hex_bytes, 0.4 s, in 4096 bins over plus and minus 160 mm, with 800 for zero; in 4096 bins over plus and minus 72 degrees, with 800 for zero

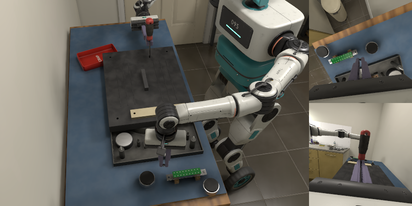R -17 795 1089, 17 6 -98, -99 0 -17, 5. L 40 930 562, 0 100 0, -100 0 5, 8. Base. Camera 1020, 1 74 67, 100 -1 0

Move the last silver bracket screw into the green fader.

800800800800800800FFE90077D8238018002E2F0A800800800
